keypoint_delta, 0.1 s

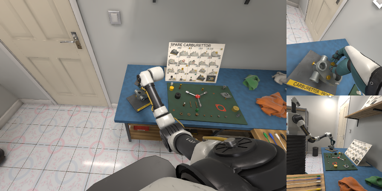R -8 588 572, -2 100 5, -54 -5 84, 15, tips 15 32 124, 24 62 126, 6 62 125, -9 41 63, -21 39 57. Base. Head -26 49. Camera 694, 0 76 65, 100 0 0

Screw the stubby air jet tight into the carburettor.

R504501504500499508486500480t499502500i500497500m500498500r500500502l500500502 B500500500 E501500
